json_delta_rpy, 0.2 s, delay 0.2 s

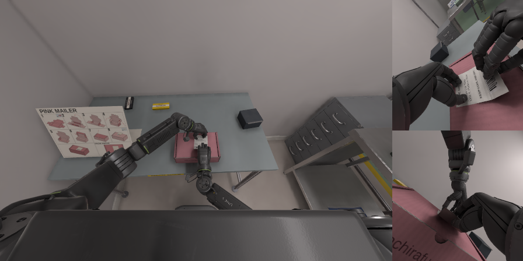R 434 -24 105, 76 1 -65, 65 0 76, 1, tips 12 33 104, 18 46 105, 3 46 104, -10 44 101, -23 44 91. L 509 -22 92, 1 0 -100, -30 95 0, 26, tips 12 -20 104, 18 -58 105, 4 -58 105, -11 -59 102, -23 -61 92. Base. Head 0 56. Camera 122 0 735, 56 0 -83, 0 -100 0

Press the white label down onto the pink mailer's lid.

{"right": {"position": {"x": -9.6, "y": -0.2, "z": 4.5}, "grip": 0.50, "thumb": {"thumb_x": 0.1, "thumb_y": -14.1, "thumb_z": 0.1}, "index": {"index_x": 0.0, "index_y": 8.2, "index_z": 0.0}, "middle": {"middle_x": 0.0, "middle_y": 8.1, "middle_z": 0.9}, "ring": {"ring_x": 0.0, "ring_y": 9.2, "ring_z": 1.0}, "little": {"little_x": -1.1, "little_y": 4.5, "little_z": 1.1}}, "left": {"grip": 0.34, "middle": {"middle_x": -1.0, "middle_y": -0.6, "middle_z": 0.2}}}
